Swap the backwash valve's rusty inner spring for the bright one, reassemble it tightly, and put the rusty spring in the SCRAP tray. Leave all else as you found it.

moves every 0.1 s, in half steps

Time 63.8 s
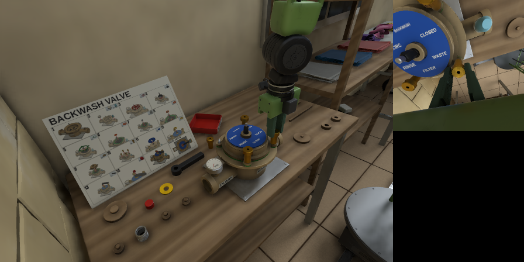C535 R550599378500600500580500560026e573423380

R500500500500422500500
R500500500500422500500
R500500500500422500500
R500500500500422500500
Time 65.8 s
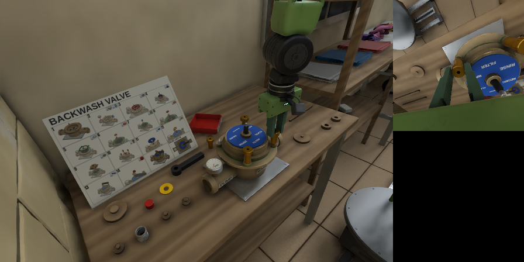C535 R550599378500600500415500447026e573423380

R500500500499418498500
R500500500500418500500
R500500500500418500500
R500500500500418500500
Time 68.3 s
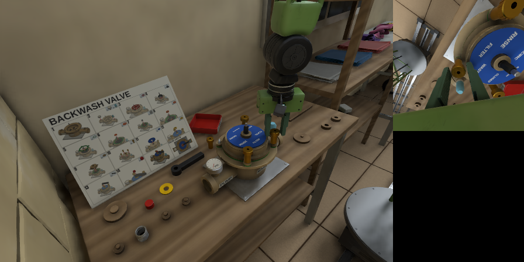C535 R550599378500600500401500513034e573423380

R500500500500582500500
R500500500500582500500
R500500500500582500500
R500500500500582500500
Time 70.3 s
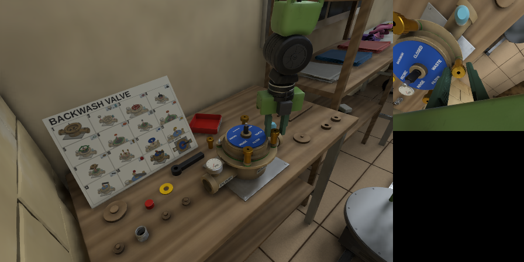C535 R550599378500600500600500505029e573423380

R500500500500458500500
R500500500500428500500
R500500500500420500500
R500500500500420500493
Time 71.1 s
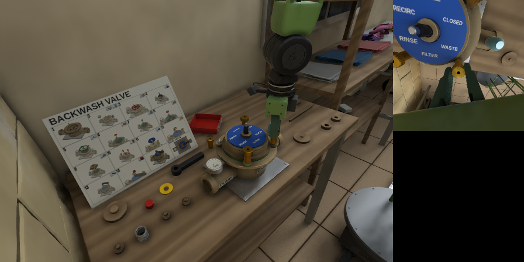C535 R550599378500600500538500592026e573423380

R500500500500420500500
R500500500500422500500
R500500500500422500500
R500500500500420500500
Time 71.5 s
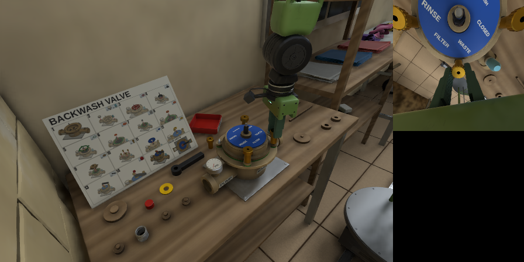C535 R550599378500600500480500598026e573423380

R500500500500418500500
R500500500500418500500
R500500500500418500500
R500500500500418500500
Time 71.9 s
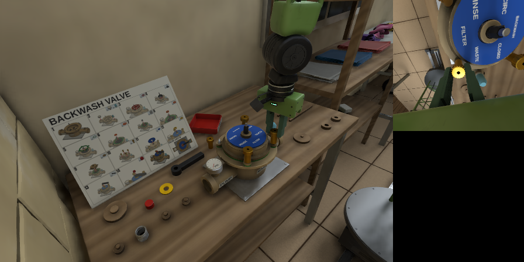C535 R550599378500600500426500568026e573423380

R500500500500418500500
R500500500500418500500
R500500500500418500500
R500500500500418500500
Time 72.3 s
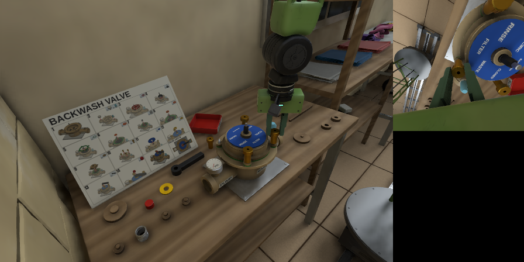C535 R550599378500600500401500512026e573423380

R500500500500418500500
R500500500500418500500
R500502500500418500500
R500502500500418500500
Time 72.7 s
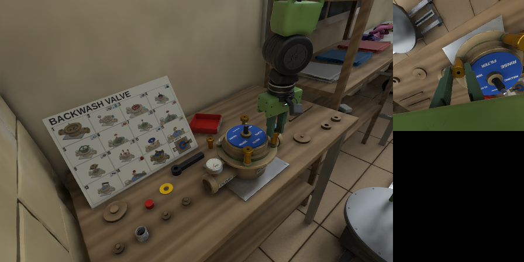C535 R550599378500600500412500452026e573423380

R500502500500420500500
R500502500500420500500
R500502500500418500500
R500502500500418500500
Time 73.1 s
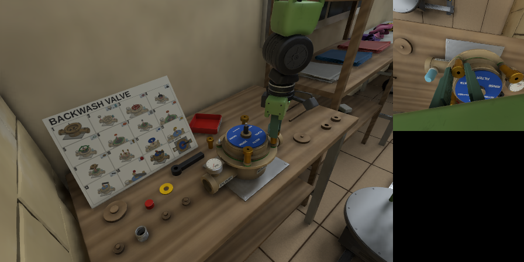C535 R550599378500600500456500410026e573423380

R500502500500420500500
R500502500500446500500
R500502500500478500500
hold
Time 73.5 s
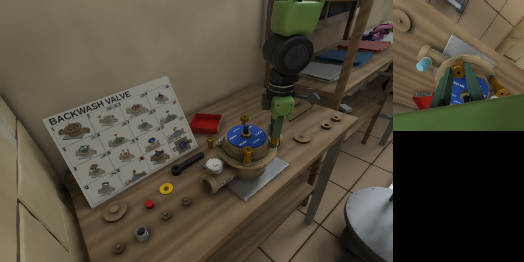C535 R550599378500600500488500401026e573423380

hold
R500502500500536500510
R500502500500570500508
R500502500500584500500
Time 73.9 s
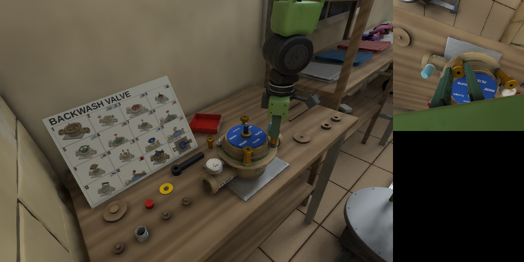C535 R550599378500600500456500410026e573423380

R500502500500584500500
R500502500500584500500
R500502500500584500500
R500500500500582500500
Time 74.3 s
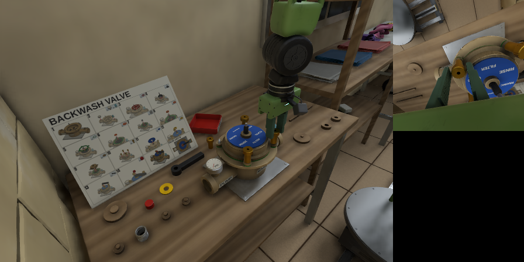C535 R550600378500600500412500453034e573423380

R500498500500580500500
R500500500500582500500
R500500500500582500500
R500500500500582500500
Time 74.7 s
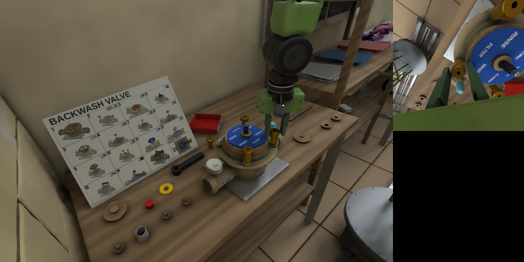C535 R550599378500600500401500513034e573423380

R500500500500582500500
R500500500500582500500
R500500500500580500500
R500500500500580500500
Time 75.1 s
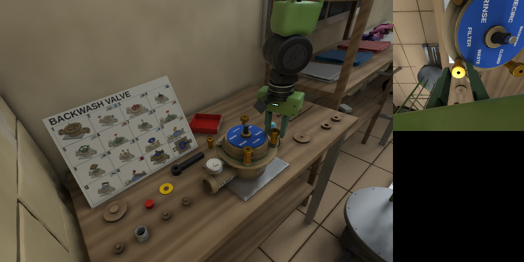C535 R550599378500600500427500568034e573423380

R500500500500582500500
R500500500500582500500
R500500500500582500500
R500500500500582500500
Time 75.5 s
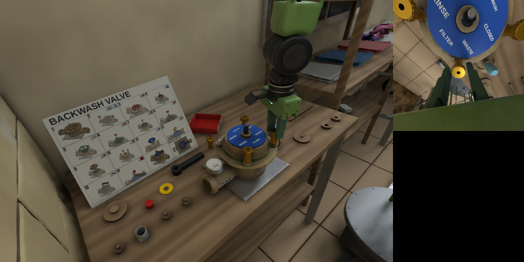C535 R550599378500600500481500598034e573423380

R500500500500580500500
R500500500500578500500
R500500500500578500500
R500500500500578500500
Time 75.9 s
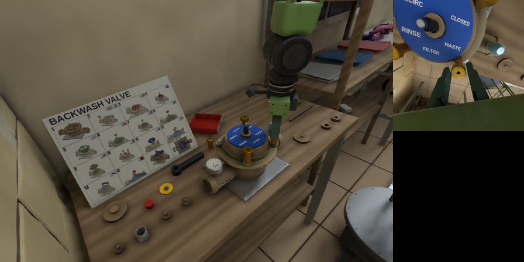C535 R550599378500600500539500592034e573423380

R500500500500578500500
R500500500500580500500
R500500500500580500500
R500500500500578500500
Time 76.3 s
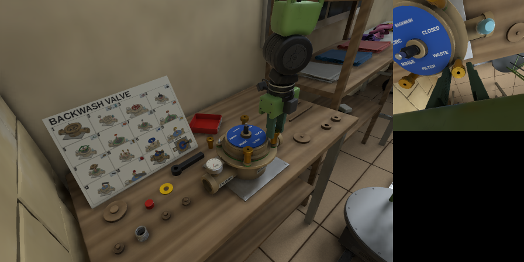C535 R550599378500600500584500554034e573423380

R500500500500578500500
R500500500500578500500
R500500500500578500500
R500500500500580500500
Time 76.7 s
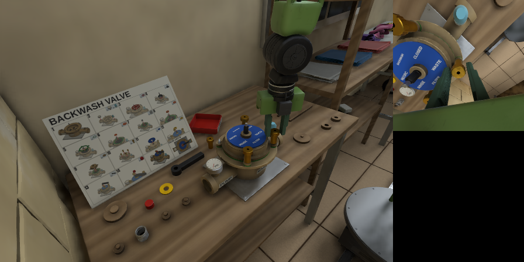C535 R550599378500600500600500497034e573423380

R500500500500582500500
R500500500500562500487
R500500500500498500500
R500500500500442500500
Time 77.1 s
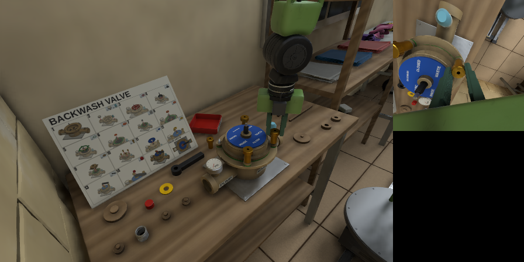C535 R550599378500600500597500477026e573423380

R500500500500422500500
R500500500500420500500
R500500500500420500492
R500500500500420500500
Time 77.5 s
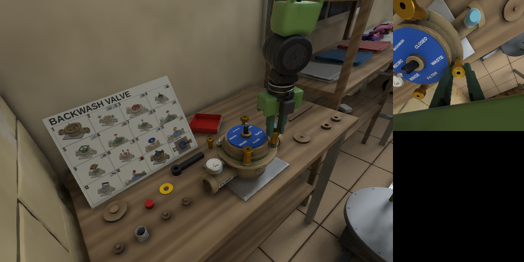C535 R550599378500600500593500536026e573423380

R500500500500422500500
R500498500500422500500
R500498500500422500500
R500498500500420500500
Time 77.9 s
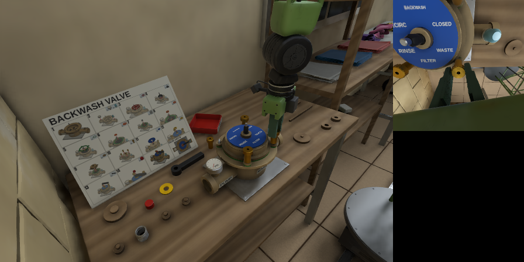C535 R550599378500600500557500582026e573423380

R500498500500420500500
R500498500500422500500
R500498500500422500500
R500498500500420500500
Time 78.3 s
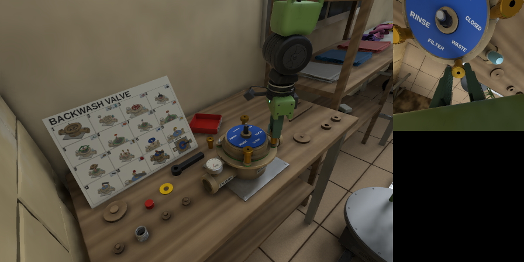C535 R550599378500600500500500600026e573423380

R500498500500420500500
R500498500500420500500
R500498500500418500500
R500498500500418500500
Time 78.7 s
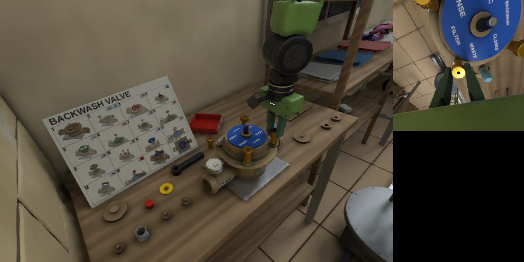C535 R550599378500600500443500582026e573423380

R500496500500418500500
R500496500500418500500
R500496500500418500500
R500496500500418500500
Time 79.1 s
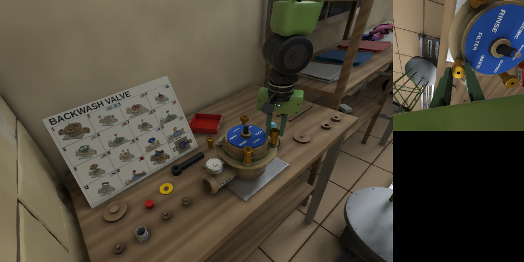C535 R550599378500600500406500533026e573423380

R500496500500418500500
R500496500500418500500
R500496500500418500500
R500496500500418500500
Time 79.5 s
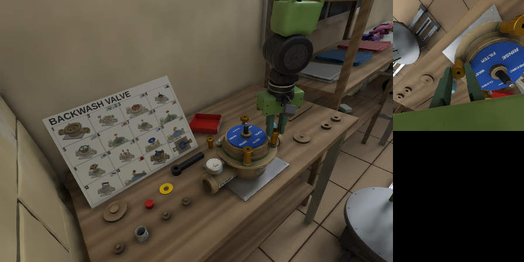C535 R550599378500600500404500472026e573423380

R500496500500418500500
R500496500500418500500
R500496500500418500500
R500496500500420500500
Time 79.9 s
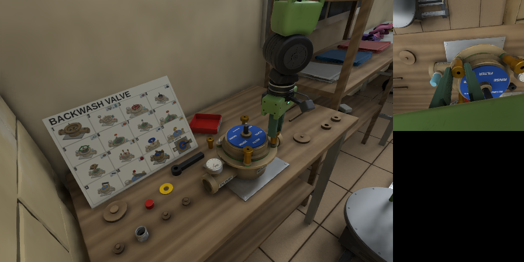C535 R550599378500600500438500421026e573423380

R500494500500420500500
R500496500500418500500
R500500500500434500500
R500500500500466500500
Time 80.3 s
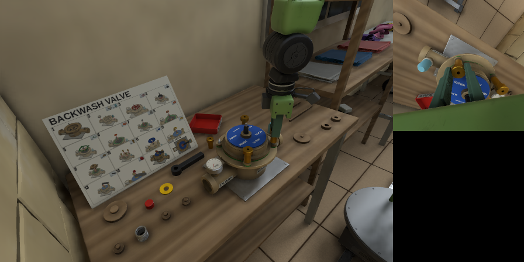C535 R550599378500600500486500401026e574422380

hold
hold
hold
R500490500
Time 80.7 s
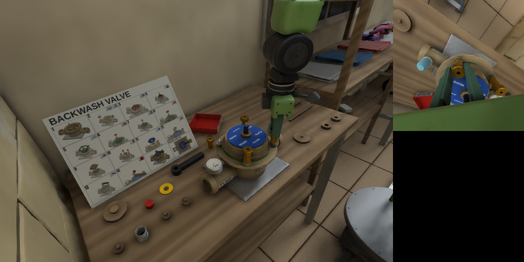C535 R550598378500600500487500401026e574422380

R501476502500504500500
R498458505500524500500
R493446510499546498500
R484442523499564498500
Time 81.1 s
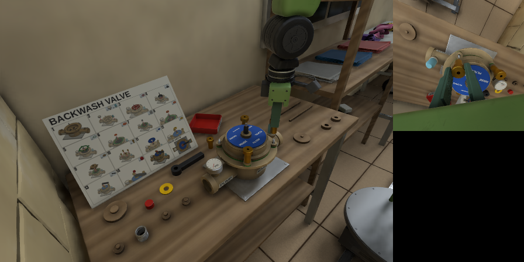C535 R549589379500600500464500407026e578415381

R475446538500576500500
R466454551500580500500
R460466558500580500500
R457482564502580499500
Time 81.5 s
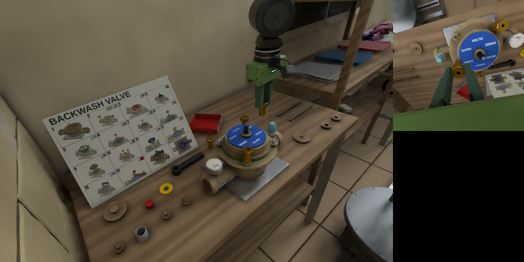C535 R541580391500600500417500444026e583409390

R455494565502580499500
R453508566500580500500
R455518565501580502500
R458528561501580502500
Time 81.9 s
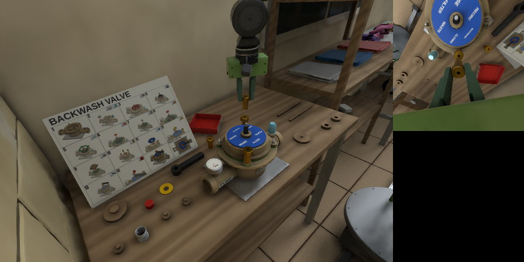C535 R531582405500600500400500502026e580413400

R460538558500580500500
R462548552500580500500
R467556548500580500500
R472562539501580502500
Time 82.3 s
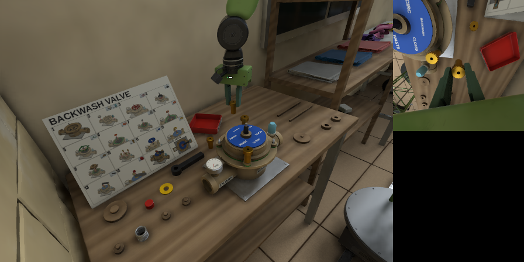C535 R523594416500600499419501559026e573424409

R476568535503580501500
R482572528502580499500
R486574522500580500500
R488576517501580502500
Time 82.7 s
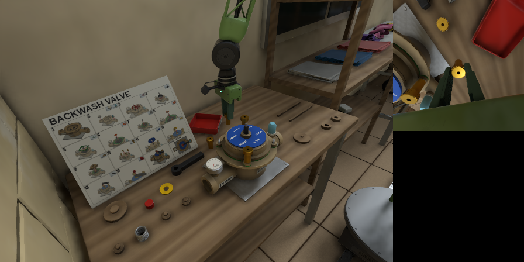C535 R520610422500600500467500594026e565438414

R492574512501578502500
R496564506500570500500
R499552503500556500500
R500540500500532500500
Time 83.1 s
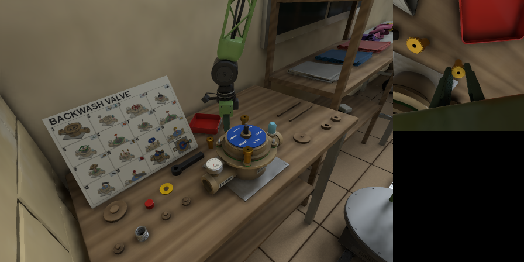C535 R519623423500600500514500599026e559451417

R500530500500512500500
R500514500
R500504500501500502510
hold
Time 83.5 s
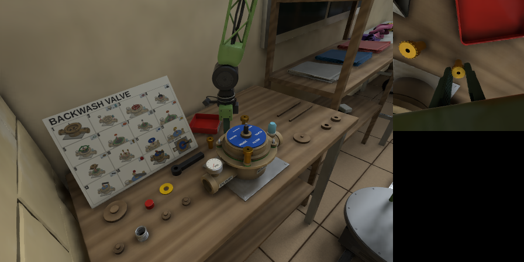C535 R519626423500600500517500599031e558454417

hold
hold
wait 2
R500482500
R500464500500504500503
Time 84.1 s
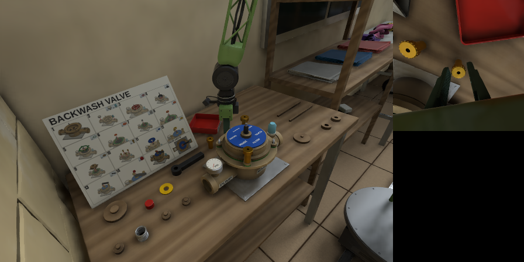C535 R519625423500600500516500599036e558453417

R502456499500522500500
R501458497500544500500
R502456495500564500500
R505450491500574500500
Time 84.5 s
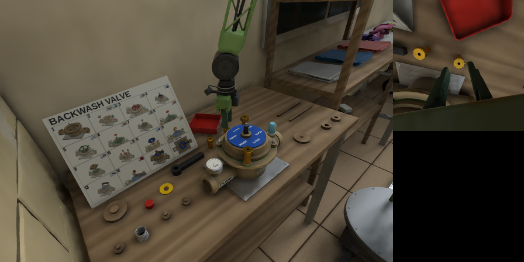C535 R519615423500600500545500589039e562445416

R508450488500578500500
R509450485500580500500
R511452482500580500500
R512454479498578501500
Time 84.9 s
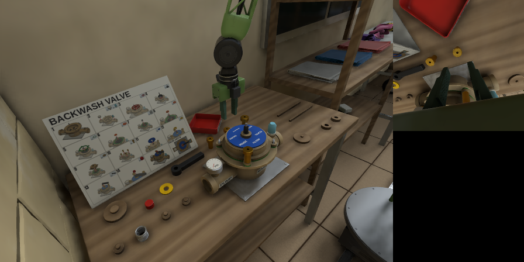C535 R521604419500600501588500548039e567435412

R515458475498578501500
R516460473499576498500
R519462469499576498500
R518466468500576500500
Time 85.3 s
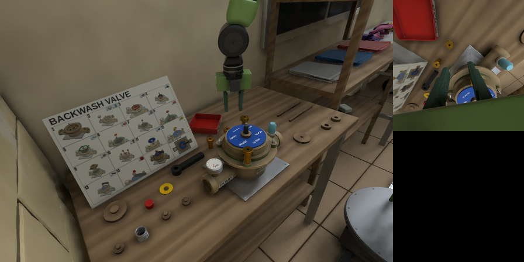C535 R524595413500600500600500492039e571426408

R520472467500574500500
R520478467500574500500
R521486468500576500500
R518494472500576500500
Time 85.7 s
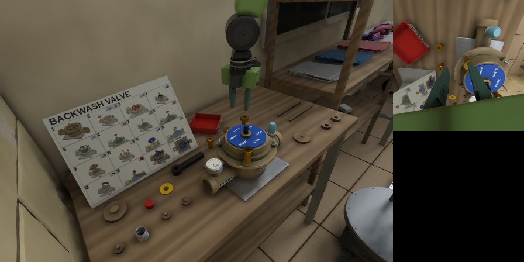C535 R529590406499600500579501439039e575421403

R513504476499576498500
R510510482499578498500
R508516488500572500500
R505522491500562500500
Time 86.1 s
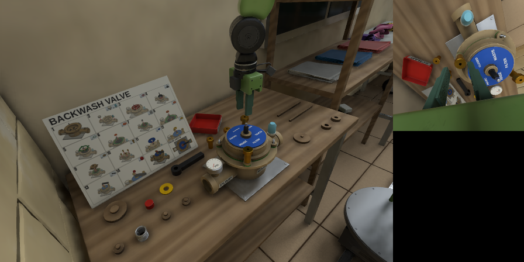C535 R531592402500600500534500406039e574421400

R502532495500542500500
R502538499500518500474
R500530500500504500500
hold
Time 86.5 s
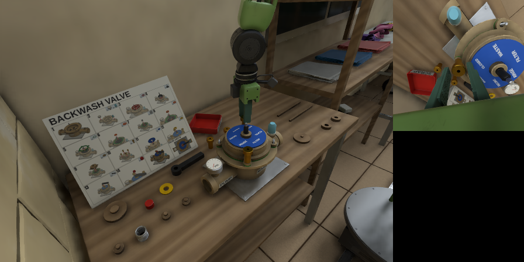C535 R532599402500600500515500401029e570427399

R500502500
hold
hold
hold
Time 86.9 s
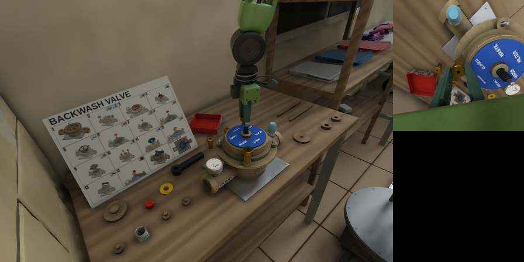C535 R532599401500600500515500401026e570427399

hold
R500500500500466500500
R500500500500432500500
R500500500500418500500
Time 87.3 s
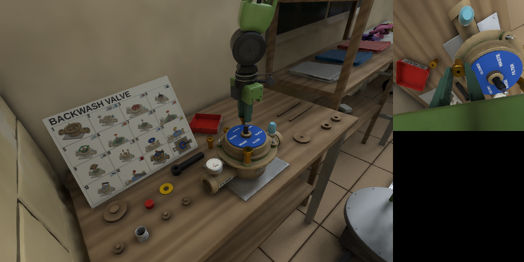C535 R532599401500600500546500411026e570427399

R500500500500418500500
R500500500500418500500
R500500500500418500500
R500500500500418500500
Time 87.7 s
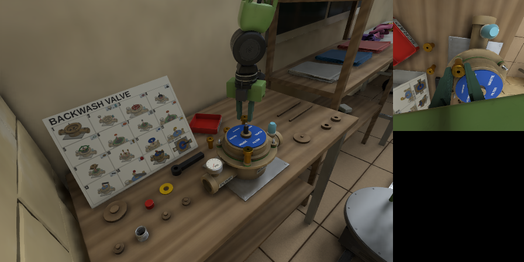C535 R532599401500600500589500455026e570427399

R500500500500418500500
R500500500500418500500
R500500500500418500500
R500502500500418500500
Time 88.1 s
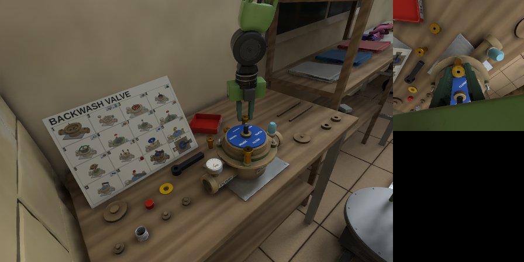C535 R532599401500600500599500515026e570427399

R500502500500418500500
R500502500500418500500
R500502500500418500500
R500502500500418500500
